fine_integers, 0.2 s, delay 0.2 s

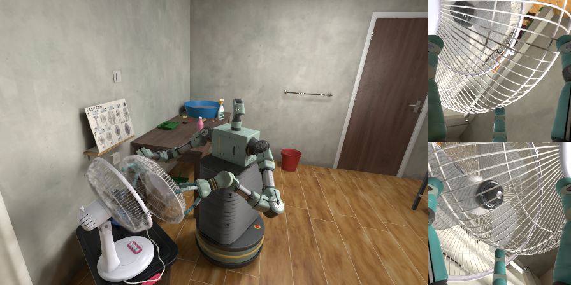R 619 -282 792, 72 67 -19, -5 32 95, 142, tips 0 -83 146, 71 41 146, -71 41 147. L 599 75 817, 77 -56 -29, 0 46 -89, 142, tips 0 83 147, 72 -41 147, -71 -41 146. Base. Camera 1225 746 1443, -74 -57 -35, -62 78 4
61897,-28178,79181,5448,19427,14232,14210,0,-8270,14623,7123,4112,14629,-7074,4107,14662,59865,7496,81722,-5705,19834,-12083,14210,0,8295,14656,7155,-4116,14660,-7098,-4073,14644,0,0,0

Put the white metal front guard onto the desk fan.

61871,-27403,79232,5291,19513,14479,13370,0,-6870,15123,7123,4112,14629,-5490,3767,15078,59721,6643,81707,-5521,19924,-12353,13335,0,7253,14999,7155,-4116,14660,-5636,-4010,15000,1501,-1015,-273
